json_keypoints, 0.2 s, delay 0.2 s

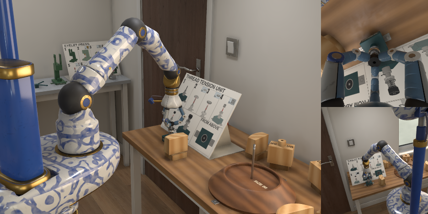R 600 0 85, 0 0 -100, 99 13 0, 21, tips 0 -19 132, 17 8 132, -15 10 132. Base. Camera -722 -927 719, 76 57 -32, 60 -80 0
{"arm": {"points": [599.3, -0.4, 204.9, 579.2, -2.6, 84.9, 619.9, 2.7, 85.0], "thumb": [0.0, -18.7, 131.7], "index": [16.6, 8.0, 131.8], "middle": [-15.2, 10.3, 131.9]}, "base": [0.0, 0.0, 0.000]}

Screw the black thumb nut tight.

{"arm": {"points": [598.4, -1.9, 204.6, 589.2, 7.5, 84.6, 608.4, -10.8, 84.6], "thumb": [0.0, -15.4, 129.5], "index": [8.7, 6.7, 128.8], "middle": [-9.0, 4.7, 128.3]}}
